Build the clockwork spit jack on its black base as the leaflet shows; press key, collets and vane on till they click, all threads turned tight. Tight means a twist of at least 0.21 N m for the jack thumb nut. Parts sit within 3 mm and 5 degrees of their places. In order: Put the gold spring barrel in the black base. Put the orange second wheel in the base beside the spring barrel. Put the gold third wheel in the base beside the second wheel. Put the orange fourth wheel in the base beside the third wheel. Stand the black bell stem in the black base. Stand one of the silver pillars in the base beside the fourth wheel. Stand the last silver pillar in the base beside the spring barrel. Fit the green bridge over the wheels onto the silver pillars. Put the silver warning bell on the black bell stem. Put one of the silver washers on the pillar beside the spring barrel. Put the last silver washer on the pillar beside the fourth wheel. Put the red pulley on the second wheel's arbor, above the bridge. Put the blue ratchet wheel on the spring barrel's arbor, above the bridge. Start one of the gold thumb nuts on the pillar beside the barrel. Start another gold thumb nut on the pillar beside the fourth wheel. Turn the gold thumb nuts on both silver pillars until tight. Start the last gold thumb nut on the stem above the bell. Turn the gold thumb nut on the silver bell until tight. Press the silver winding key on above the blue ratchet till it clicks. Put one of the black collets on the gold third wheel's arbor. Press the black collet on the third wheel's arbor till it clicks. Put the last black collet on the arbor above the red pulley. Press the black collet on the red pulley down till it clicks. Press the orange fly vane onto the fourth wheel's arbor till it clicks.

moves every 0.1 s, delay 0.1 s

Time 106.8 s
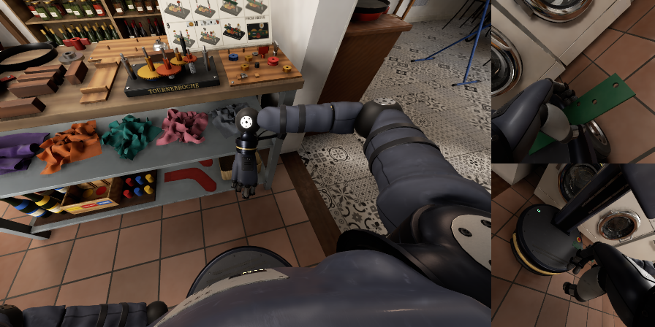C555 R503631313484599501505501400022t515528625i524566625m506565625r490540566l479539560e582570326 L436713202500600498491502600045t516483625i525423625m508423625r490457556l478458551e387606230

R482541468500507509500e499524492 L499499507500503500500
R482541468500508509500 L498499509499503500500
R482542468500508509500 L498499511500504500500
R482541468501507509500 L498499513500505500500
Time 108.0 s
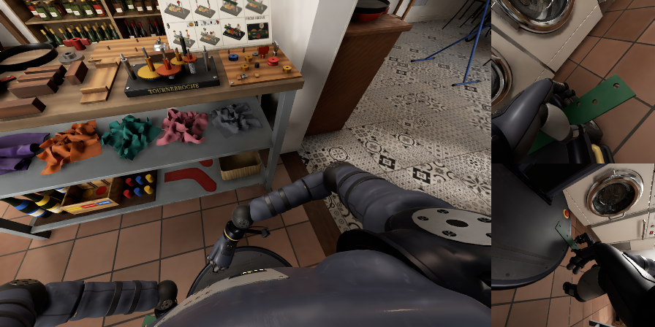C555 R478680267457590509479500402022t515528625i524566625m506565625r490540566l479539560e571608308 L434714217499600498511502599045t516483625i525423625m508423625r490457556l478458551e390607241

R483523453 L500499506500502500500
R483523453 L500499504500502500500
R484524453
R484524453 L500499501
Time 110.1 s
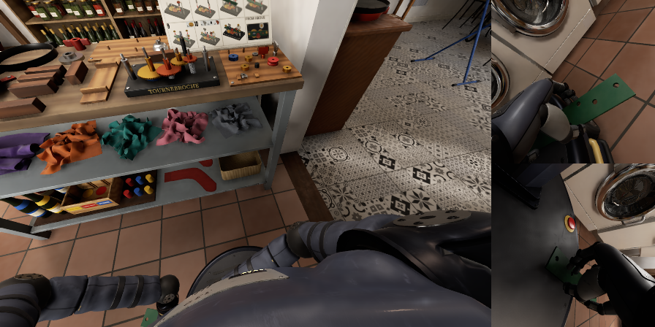C555 R460710220457590509479500402022t515528625i524566625m506565625r490540566l479539560e544629274 L433714220500600498516502599045t516483625i525423625m508423625r490457556l478458551e391607243

R500501500 L491499501
L491499501
L495499501
hold
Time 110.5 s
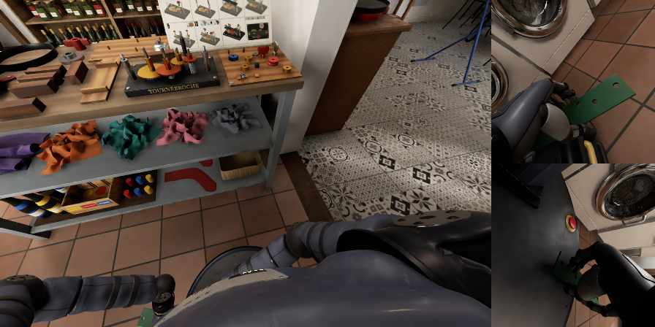C555 R460711220457590509479500402022t515528625i524566625m506565625r490540566l479539560e544629273 L430714220500600498516502599045t516483625i525423625m508423625r490457556l478458551e389605242

hold
L500500500t504464489i497519496m498519495
Lt501487498i499507499m499507499
Lt500501500i500499500m500499500
Lt500502500i501498500m501498500
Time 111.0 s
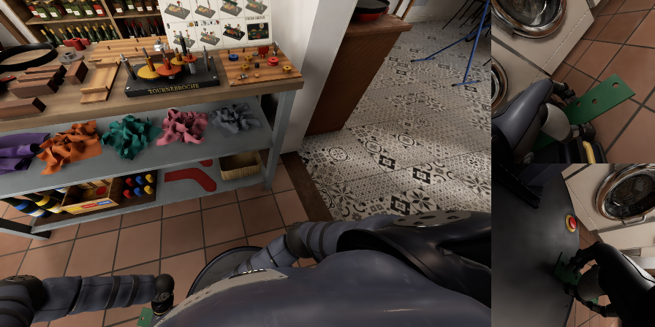C555 R460711220457590509479500402022t515528625i524566625m506565625r490540566l479539560e544629273 L429714221499600498516502599047t517484625i524422626m507423626r490457556l478458551e389605242

Lt500503500i500497500m501497500
Lt500503500i500496500m500496500
Lt499509499i500491500m500492499r500501502l501502502
Lt499506500i500494500m499494500r500502506l500501502
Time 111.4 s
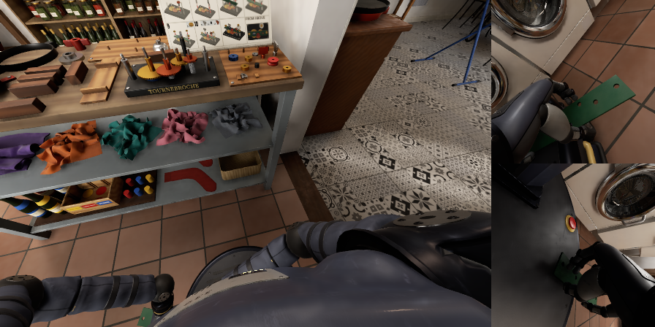C555 R460711220457590509479500402022t515528625i524566625m506565625r490540566l479539560e544629273 L429714221499600498516502599053t516487625i524419626m508419626r490457556l478458551e389605242

Lt499503500i499499500m499498500r500501504l501502506
Ri500499500 Lt499499500r500501503l500501503
Lr500500502l501502503
Lt500498500l501501503
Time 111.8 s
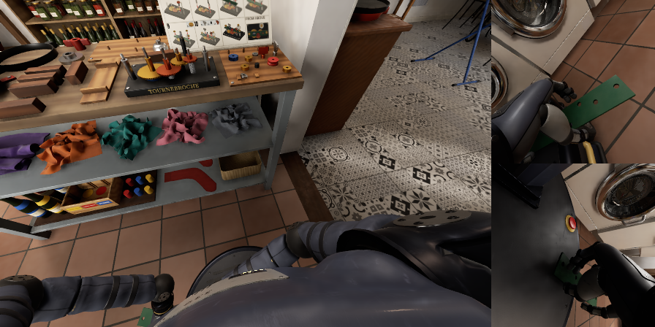C555 R460711220457590509479500402022t515528625i523566625m506565625r490540566l479539560e544629273 L429714221499600498516502599063t515493625i524415626m507415626r490459561l479460556e389605242

L501500500t500499500r500500502
L505500499r500500502l500500502
Ri501500500 L509500498r500500502l500500501
L512501498r500500502l500500501
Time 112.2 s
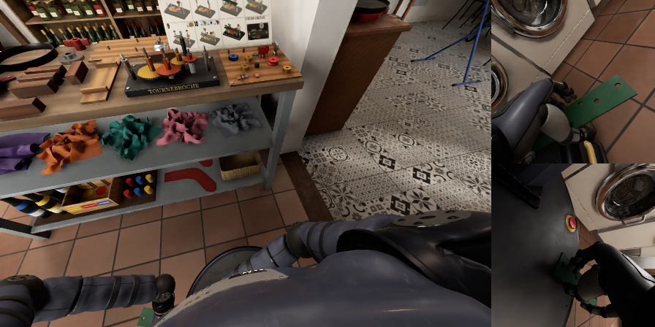C555 R460711220457590509479500402022t515528625i523565625m506565625r490540566l479539560e544629273 L430714220499600498516502599061t515491624i524416626m507415626r490459564l479461559e389606242

L512501499
L507500499
Lr500501501
hold
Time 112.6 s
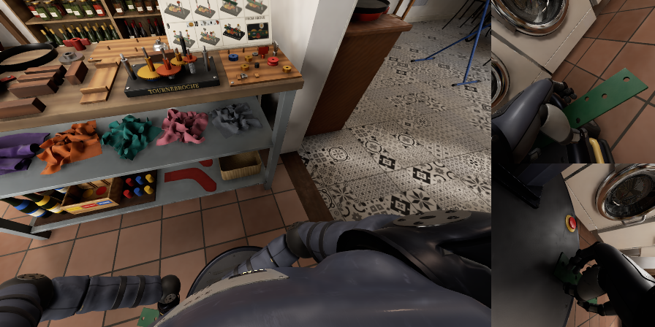C555 R460711220457590509479500402022t515528625i524565625m506565625r490540566l479539560e544629273 L434714220499600498516502599061t515491624i524416626m506415626r490459565l479461559e392608243

Lr500500501
Ri500501500 Lt500496500i500503500m500505500
L500501501t500495500i500504500
L500502501i500504500m500506500
Lt500496500i500505500m500506500
Ri500501501 Lt500496500i500505500m500506500
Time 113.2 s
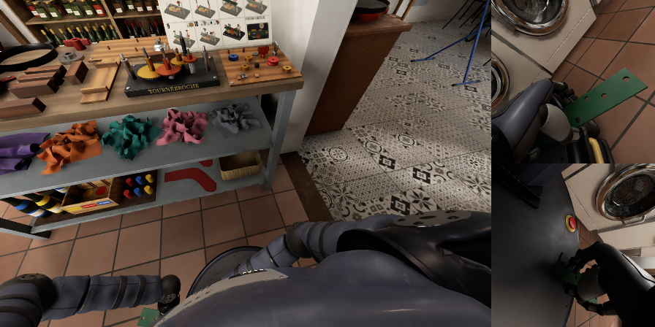C555 R460711220457590509479500402022t515528625i524565625m506565625r490540566l479539560e544629273 L434715220499600498516502599053t515487624i524419626m506420626r490460566l479461559e392608243

Li500505500m500501500
Lt500493499i500503499m500504498r500500499
Lt501478496i499510498m499511496r500500497l500499498
Ri500501500 Lt503464490i498517496m499519494l501500497
L500500500t503461488i498520496m499520494r500500497
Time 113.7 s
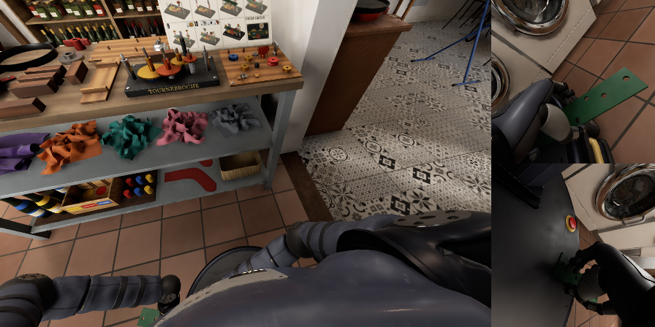C555 R460711220457590509479500402022t515528625i524565626m506565625r490540566l479539560e544629273 L434715220499600498516502599047t515484624i524422625m506422625r490460565l479461558e392608243

Lt503461488i498521496m500522494r500500497l501500497
R500499500i500502500 Lr500500497
R500494500 Lt504461487r500500497l500500498
R501489501 Lm499521493r500500497l500500498
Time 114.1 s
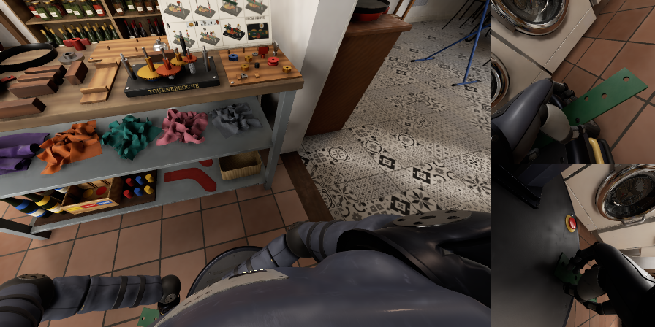C555 R460710220457590509479500402022t515528625i524566625m506565625r490540566l479539560e544629274 L434715220499600498516502599046t515484624i523423625m507423626r490460561l479461555e392608243

R505485507i499500500 L500498500
R510483515i500499500 L500495500r500499497l500499498
R512483518 L500492500
R513483518 L500489500
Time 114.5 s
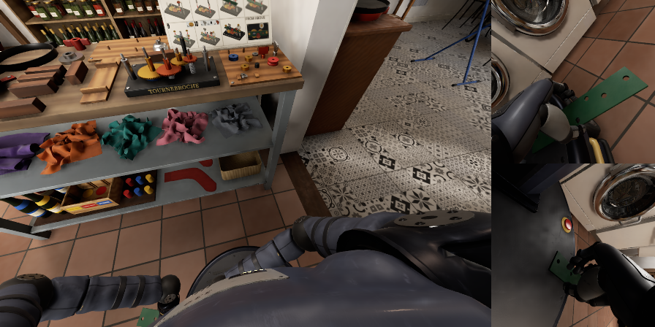C555 R463704224457590509479500402023t515528625i523566626m506565625r490540566l479539560e549629277 L434714220500600498516502599046t516484624i523423625m507423626r491459558l479460553e392608242

R513483517 L500486500r499499499l500499499
R512484516 L500486500
R507490510 L500489500
R502497504 Lt503461487r500499499l500499499
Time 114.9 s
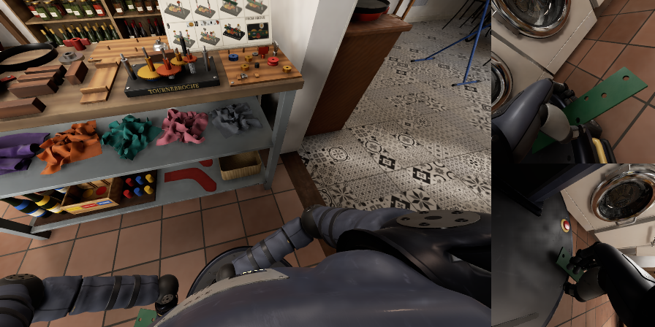C555 R468697231457590509479500402022t515528625i524566626m506565625r490540566l479539560e556626285 L434709220500600498516502599046t516484624i523423625m507423626r490458557l479459552e389605242

hold
hold
R505494511500500497500
R510487523499500494500
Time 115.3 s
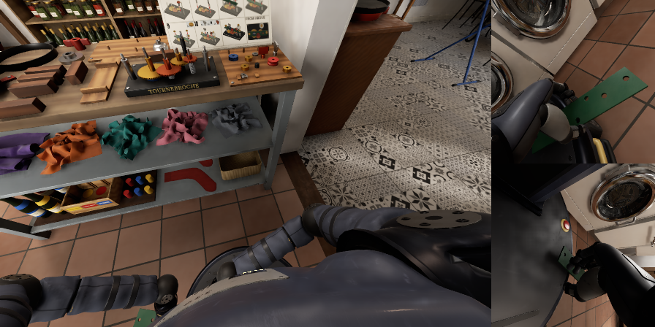C555 R468696232458590509479500402022t515528625i524566626m506565625r490540566l479539560e557626286 L434709220499600498516502599046t516484624i523423625m507423626r490458556l478458551e389605242

R514481535498499492500
R517478541498499490500 L501499500
R518476545498499489500 L505499499
R518476545498498489500 L508498499
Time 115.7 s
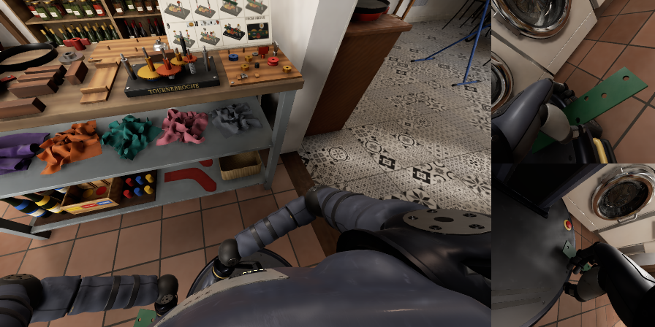C555 R475688247469595506480500402022t515528625i524566626m506565625r490540566l479539560e560619297 L435709220499600498516502599046t516484624i523423625m507423626r490458556l478458551e389605242

R518476545498498489500 L510498498
R519476545498499489500 L511499498
R519476544498499490500 L511499498
R518475543499499490500 L510498499
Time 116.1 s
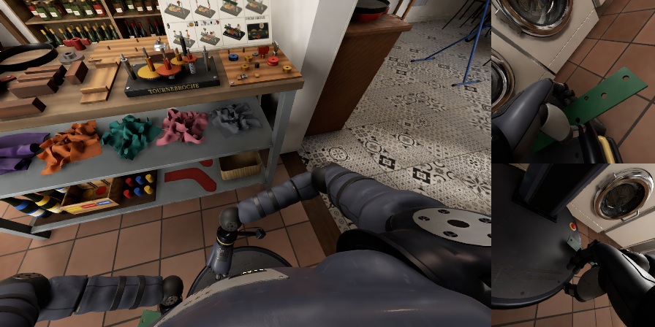C555 R484677267485599503482500402022t515528625i524566626m506565625r490540566l479539560e564607310 L439709219499600498516502599046t516484624i523423625m507423626r490458556l478458551e391607243

R518473542499499489500 L510498499
R520470540498498490500 L509499499
R521468537499497494500 L506499499
R522466534500495497500
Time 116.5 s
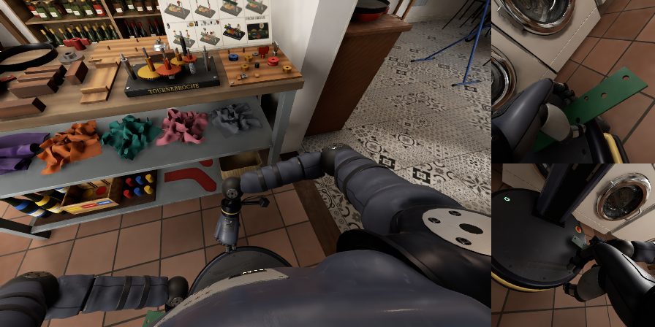C555 R494665284498600500484500401022t515528625i524566626m506565625r490540566l479539560e568596318 L443709218499600498516502599046t516484624i523423625m507423626r490458556l478458551e393609243

R523463532500494498500
R522461530500494499500e519471510
R523461529500495500500e520471508
R523461528500495500500e520473505
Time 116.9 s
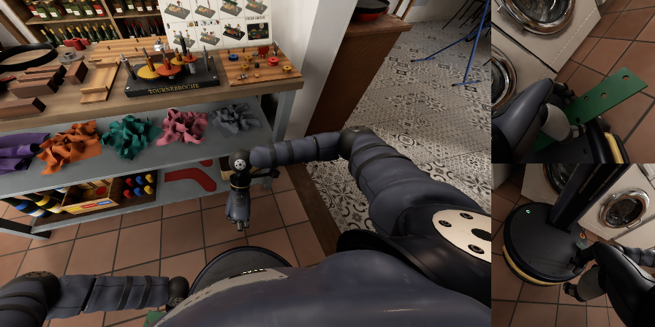C555 R504649298500600500493500400022t515528625i524566626m506565625r490540566l479539560e577585323 L443709218499600498516502599046t516484624i523423625m507423626r490458556l478458551e393609244

R523460528500495499500e518473504
R523460528500494499500
R523460527500494500500
R523460527500495500500
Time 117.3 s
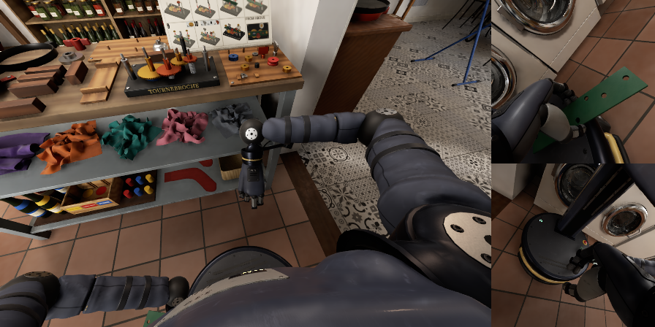C555 R514631310500600500501500400022t515528625i524566626m506565625r490540566l479539560e585573324 L443709218499600498516502599046t516484624i523423625m507423626r490458556l478458551e393609244

R522461528500495499500
R521463527500495499500
R517469521500496499500
R513478515500497499500
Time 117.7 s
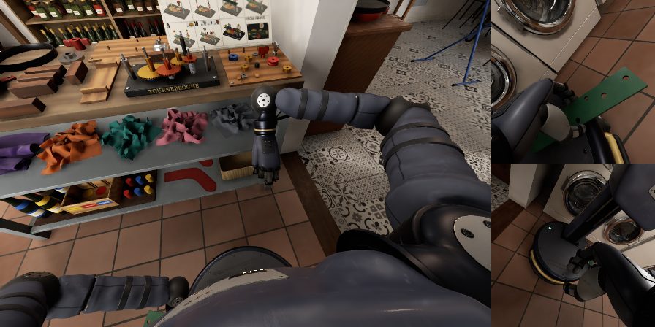C555 R523614321499600500508500400022t515528625i524566626m506565625r490540566l479539560e591564324 L443709218499600498516502599046t516484624i523423625m507423626r490458556l478458551e393609244

R507489508 Lt502461487i499520495r500499500
hold
R500500500500500500500
hold
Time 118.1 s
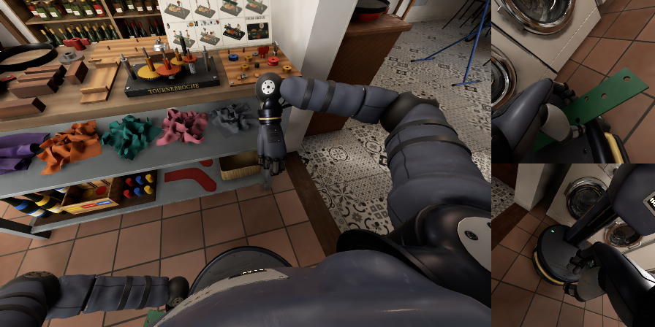C555 R526610324500600500510500400022t515528625i524566626m506565625r490540566l479539560e593561323 L443709218499600498516502599046t515484624i524423625m507423626r490457556l478458551e393609244

L499497501
L495491507500498500500
L491484515500496500500
L485476525500493500500
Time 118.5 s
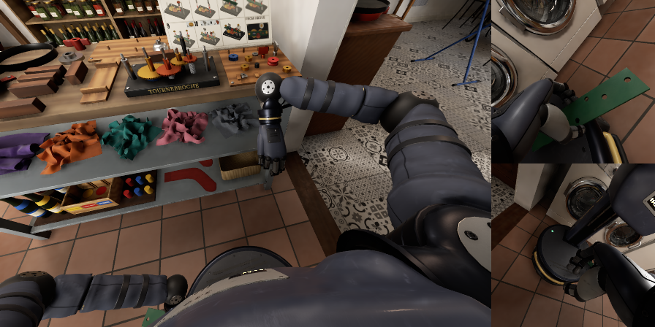C555 R526610324500600500510500400022t515528625i524566626m506565625r490540566l479539560e593562323 L442707220499600498514502599046t514484624i524423625m507423626r490457556l478458551e392608244

L482470532500491500500
L480466536500491500500
L482464537500492500500t505460487i498519496
L485462538500492500500
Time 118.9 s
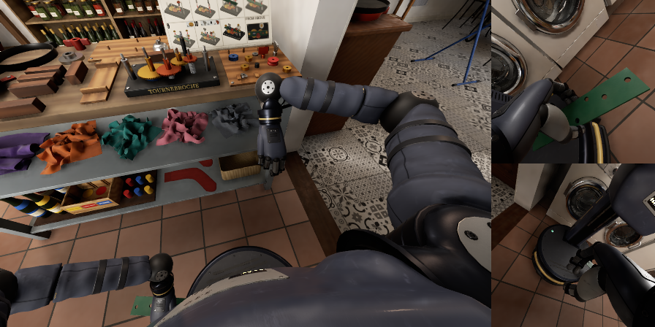C555 R526610324500600500510500400022t515528625i524566626m506565625r490540566l479539560e593562323 L434694234500600498501502600046t514484624i524424625m507423626r490457556l478458551e383597244

L488463538500491500500e487474505
L491469533500487500500e489478502
Re500496500 L495474527500483501500e491483497
L497474526500481501500e492485496
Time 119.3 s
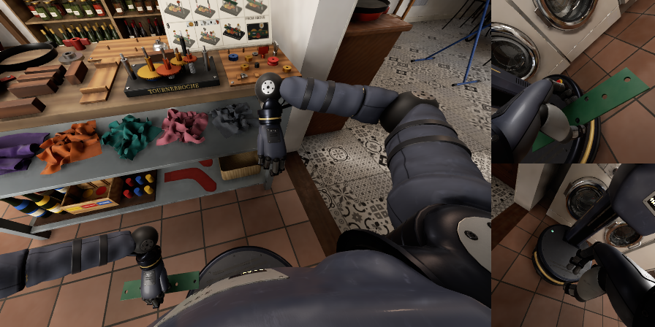C555 R526610324500600500510500400022t515528625i524566626m506565625r490540566l479539560e593561323 L430680249500600497484503599046t514484624i524423625m507423626r490457556l478458551e377585245

L498472530500481500500e493485497
L498469534500481500500e493484499
L498466536500481500500
L498465537500481500500t506460487
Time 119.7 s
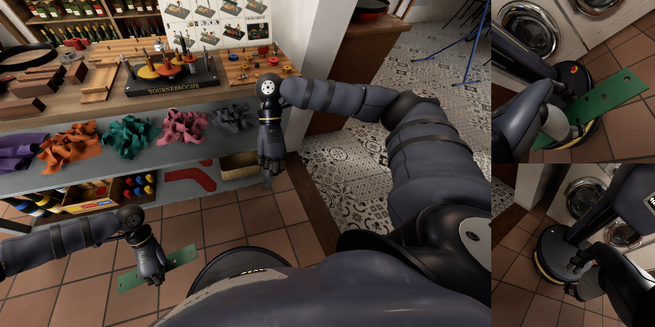C555 R526610324500600500510500400022t515528625i524566626m506565625r490540566l479539560e593561323 L429667263500600497457503590046t515484624i524423625m507423626r490457556l478458551e373579244

L499465537500482500500
L499465536501482500500
L499466534501481500500
L500469531500481500500
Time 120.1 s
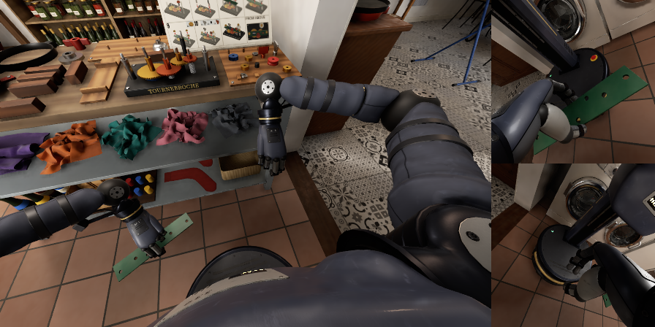C555 R526610324500600500510500400022t515528625i524566626m506565625r490540566l479539560e593561323 L429653279501600498434502575046t517484625i524423625m507424626r490457556l478458551e372573245

L502471529500481500500
L504475524500481500500e498490501
L505479519500482500500e498491500
L506483514500482500500t502460486e497493496
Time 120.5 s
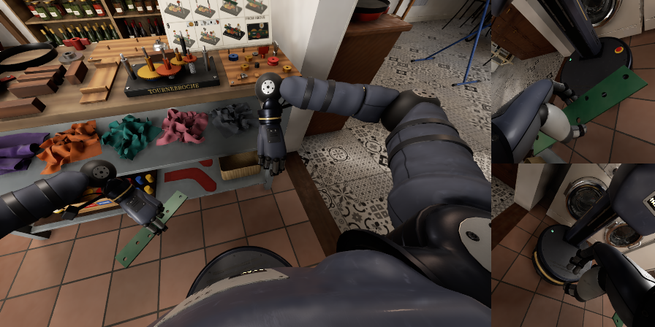C555 R526610324500600500510500400022t515528625i524566626m506565625r490540566l479539560e593561323 L430641290502600498415503553046t517484625i524423625m507424626r490457556l478458551e371569245

L506485512501481500500e497495493
L506485512501481500500e497494493
L506485512500481500500e497493494
L507484512500481500500
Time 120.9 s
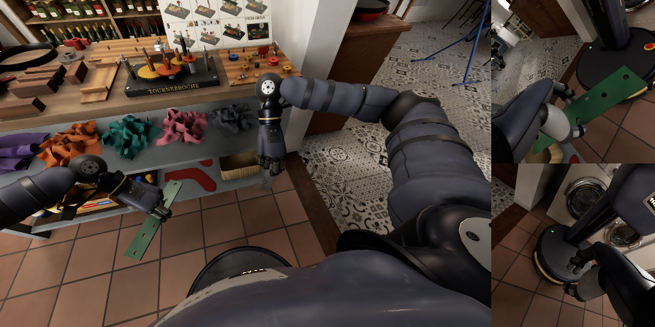C555 R526610324500600500510500400022t515528625i524566626m506565625r490540566l479539560e593561323 L433635296502600499404502527046t517484624i524423625m507424626r490457556l478458551e369567243

L508485511500481500500
L509485511501482500500
L509484511501482500500
L509485510500481500500
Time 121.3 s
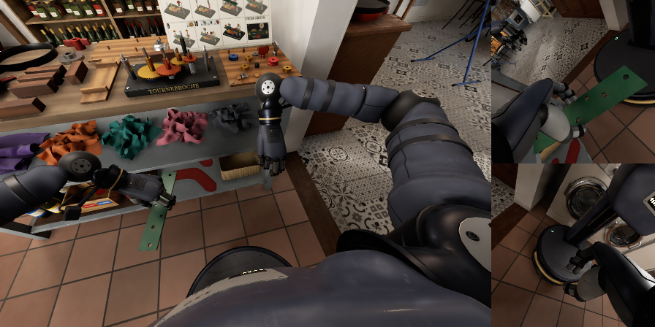C555 R526610324500600500510500400022t515528625i524566626m506565625r490540566l479539560e593561323 L436630301502600500400502500046t517484624i524423625m507424626r490457556l478458551e368564241

L509486508500481500500
L509487508500481500500
L508487509500481499500
L509487509500481499500
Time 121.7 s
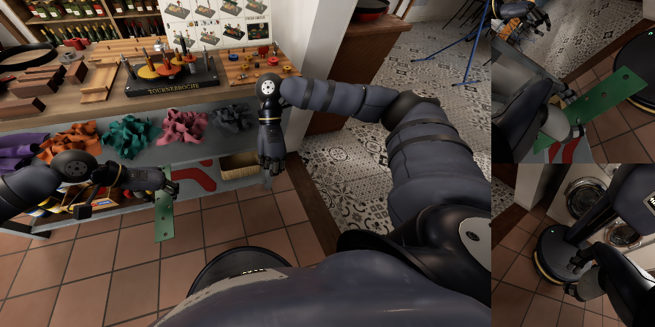C555 R526610324500600500510500400022t515528625i524566626m506565625r490540566l479539560e593561323 L440624305502600500404502471046t517484624i524423625m507424626r490457556l478458551e368562239

L509487508500481500500
L509486508500481500500t501460487e500492503
L509486509500481500500e500491505
L509487509501481500500
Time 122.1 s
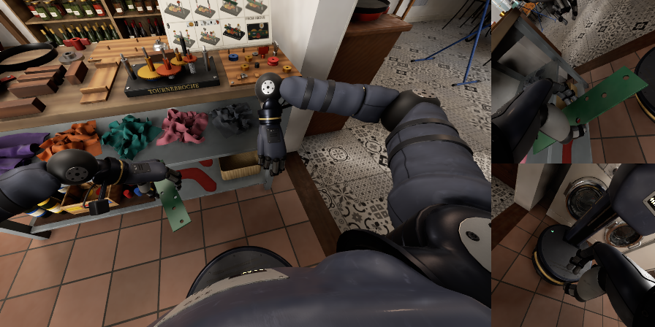C555 R526610324500600500510500400022t515528625i524566626m506565625r490540566l479539560e593561323 L444619309502600501416502446046t516484624i524423625m507423626r490457556l478458551e367560239

L509487508500481500500
L509486508500481500500
L509486509500481500500
L509487509500481500500
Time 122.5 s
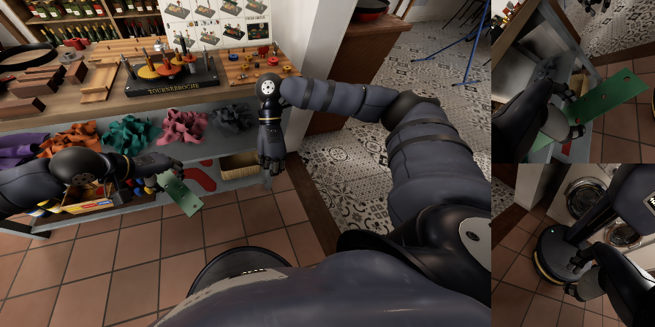C555 R526610324500600500510500400022t515528625i524566626m506565625r490540566l479539560e593561323 L447614312502600502435502424046t515484624i524423625m507423626r490457556l478458551e368559243

L508487509500481500500
L508487508500482500500
L507488507500484500500
L506491505500488500500t504460487
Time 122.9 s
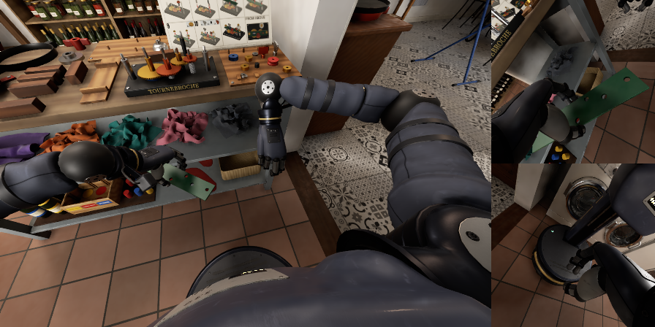C555 R526610324500600500510500400022t515528625i524566626m506565625r490540566l479539560e593561323 L451609316501600502457502410046t515484624i524423625m507423626r490457556l478458551e370559250

L504494503500492500500
L502496502
hold
hold
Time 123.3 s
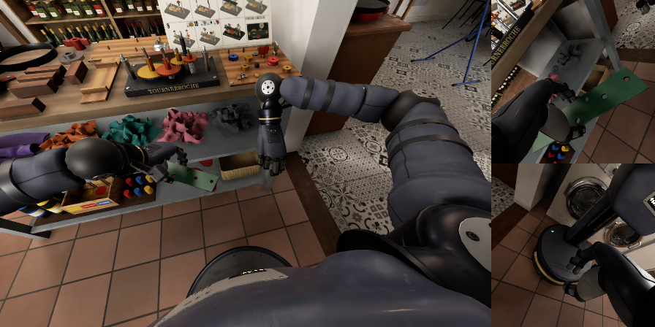C555 R526610324500600500510500400022t515528625i524566626m506565625r490540566l479539560e593561323 L452607318501600502467502406046t515484624i524423625m507423626r490457556l478458551e372559254

hold
L500497499
R500496500e500496500 L500494499e500493500
R500491500e500491500 L500490500e500489500
R500487499e500486500 L500486500e500486500
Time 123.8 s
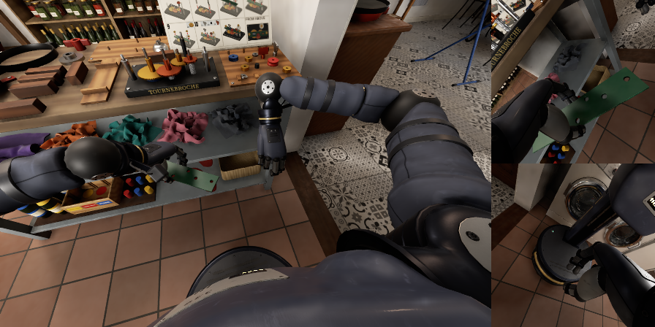C555 R526610324500600500510500400022t515528625i524566626m506565625r490540566l479539560e593561323 L452607317501600502466502406046t515484624i524423625m507423626r490457556l478458551e372559254

R500484499e500483500 L501482499e500483500
R500479500e500479500 L501478499t505460486e500478500
R500475500e500477500 L500474500e500475500
R500472499e501475500 L500471500e500474500
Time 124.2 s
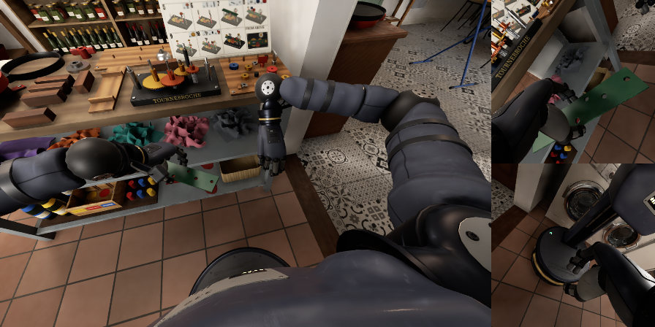C555 R526610324500600500510500400022t515528625i524566626m506565625r490540566l479539560e593562323 L452608317501600502466502406046t516484624i524423625m507423626r490457556l478458551e372560254

R500471499e501475500 L500469500e500474500
R501475500e501476500 L500473499e500475500
R501479500e500479500 L500477499e500478500
R500479500e500480500 L500478500e500479500
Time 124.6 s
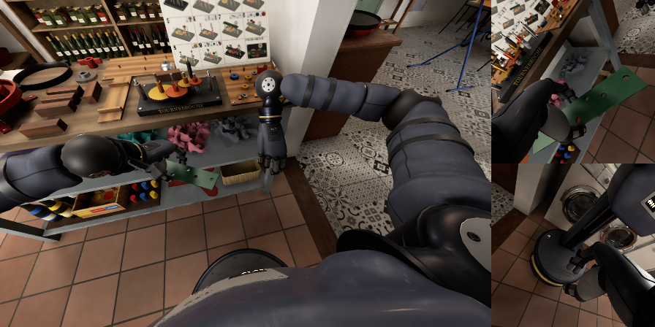C555 R526608324500600500510500400022t515528625i524566626m506565625r490540566l479539560e593560323 L452606317501600502466502406046t516484624i524423625m507423626r490457556l478458551e372558254

R500478499e500479500 L500476500e500478500
R500479499e500478500 L500478500e500478500
R500479499e500478500 L500478499e500478500
R500480500e500479500 L500478500e500478500
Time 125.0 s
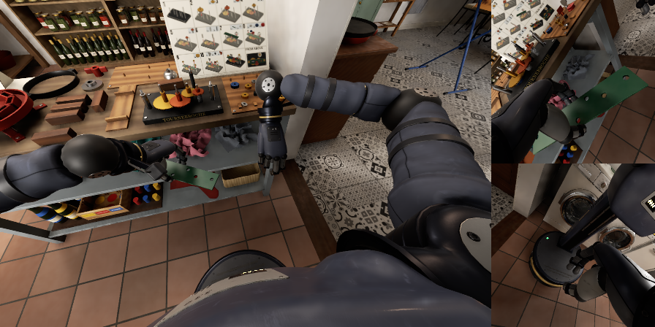C555 R526609324500600500510500400022t515528625i524566626m506565625r490540566l479539560e593561323 L452606318501600502466502406046t516484624i524423625m507423626r490457556l478458551e372559254

R500479500e500479500 L501477500e500478500
R500477500e500478500 L501476500e500477500
R500477500e500477500 L500475499e500476500
R500477499e500477500 L500476499e500477500
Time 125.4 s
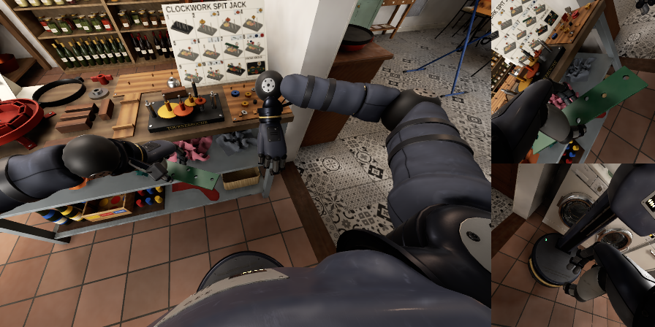C555 R526609324500600500510500400022t515528625i524566626m506565625r490540566l479539560e593561323 L452606318501600502466502406046t516484624i524423625m507423626r490457556l478458551e372559254

R500478499e500478500 L500476499e500477500
R500478500e500479500 L500477500e500478500
R501479500e500479500 L500477500e500478500
R501479500e501479500 L500478500e500479500
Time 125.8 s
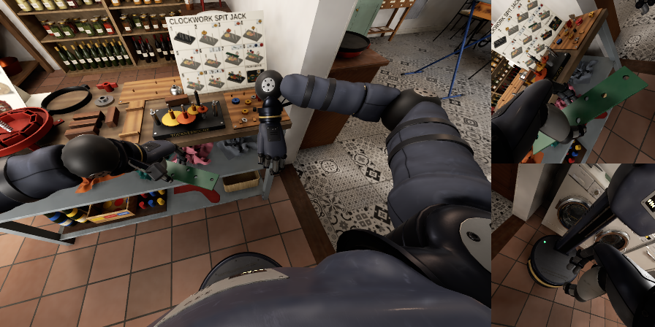C555 R526609324500600500510500400022t515528625i524566626m506565625r490540566l479539560e593561323 L452606318501600502466502406046t516484624i524423625m507423626r490457556l478458551e372559254

R500481499e500481500 L501480500t502460487e500481500
R500479499e500480500 L500478499e500479500
R500480499e500480500 L500478500e500479500
R500480500e500480500 L500478499e500479500
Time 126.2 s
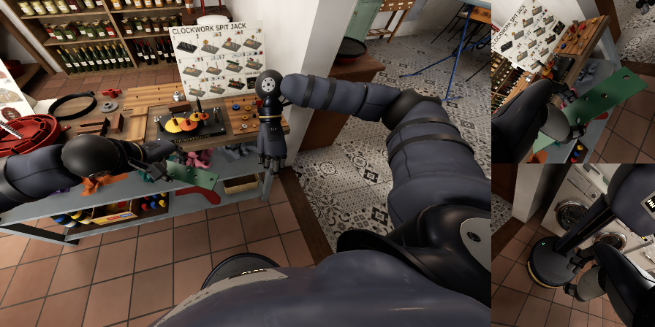C555 R526608324500600500510500400022t515528625i524566626m506565625r490540566l479539560e593561323 L452606317501600502466502406046t516484624i524423625m507423626r490457556l478458551e372559254

R500481500e500481500 L501479500e500480500
R500480500e500480500 L500479500e500479500
R500482499e500480500 L500480500e500480500
R500485499e500482500 L500483499e500482500
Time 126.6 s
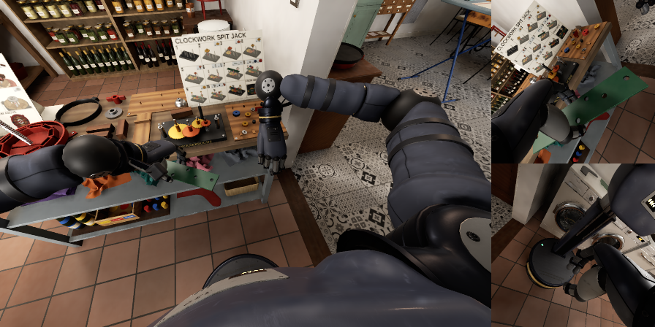C555 R526609324500600500510500400022t515528625i524566626m506565625r490540566l479539560e593561323 L452606318501600502466502406046t516484624i524423625m507423626r490457556l478458551e372559254

R501489500e500487500 L501488499e500487500
R501494500e500493500 L500493500e501493500
Le499498499
hold
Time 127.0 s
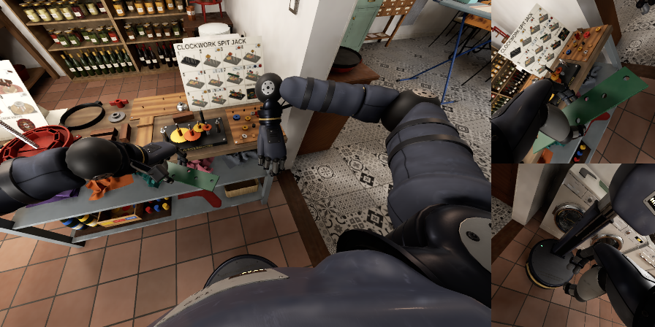C555 R526611324500600500510500400022t515528625i524566626m506565625r490540566l479539560e593561323 L452608318501600502466502406046t516484624i524423625m507423626r490457556l478458551e372559254

hold
L501497499
hold
B503500500
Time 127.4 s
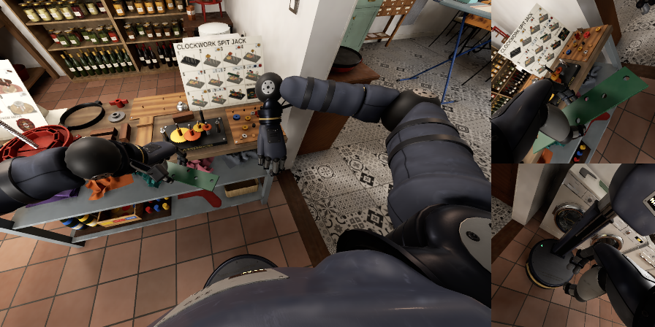C555 R526610324500600500510500400022t515528625i524566626m506565625r490540566l479539560e593561323 L452607318501600502466502406046t516484624i524423625m507423626r490457556l478458551e372559254

B511500500
B523500500
B536500501
B548500501
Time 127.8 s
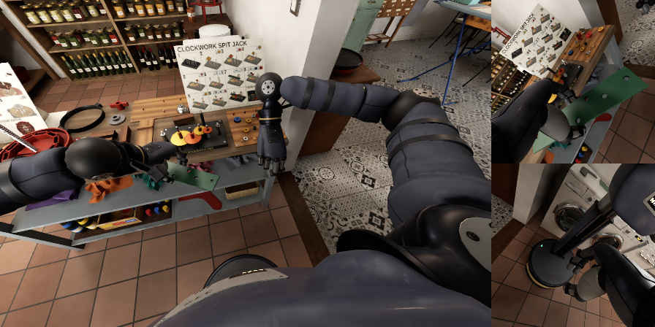C555 R526610324500600500510500400022t515528625i524566626m506565625r490540566l479539560e593561323 L452607318501600503466503406046t516484624i524423625m507423626r490457556l478458551e372559254

B556500501
B561500501
B563500501
B562500501
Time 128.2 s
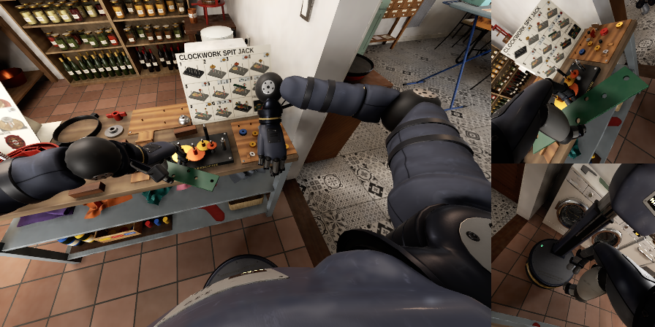C555 R526610324500600500510500400022t515528625i524566626m506565625r490540566l479539560e594560320 L452607318501600502466502406046t516484624i524423625m507423626r490457556l478458551e373559251

B558500501
B552500501
B543500501
B532500500
